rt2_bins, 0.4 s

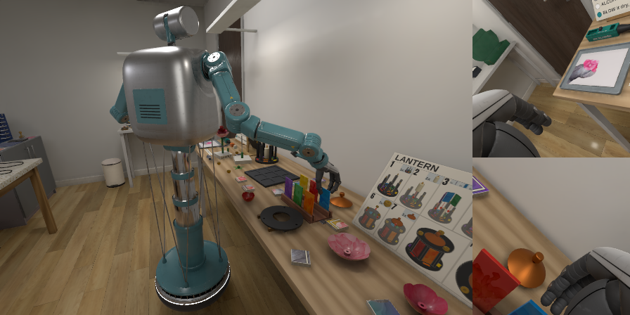R -43 -728 108, 0 0 -100, 71 -70 0, 30, tips 15 25 124, 21 69 125, 4 70 125. L 396 391 243, 0 0 -100, -96 -27 0, 96, tips 15 12 123, 21 -106 124, 4 -106 125. Base. Camera -880 -738 499, 86 40 -31, 42 -91 -3

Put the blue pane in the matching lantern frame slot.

0 128 128 128 128 128 128 201 128 131 128 128 125 128 128 123 128 128 128 128 128 128 128 0 128 128 128 128 128 128 128 128 128 128 128 128
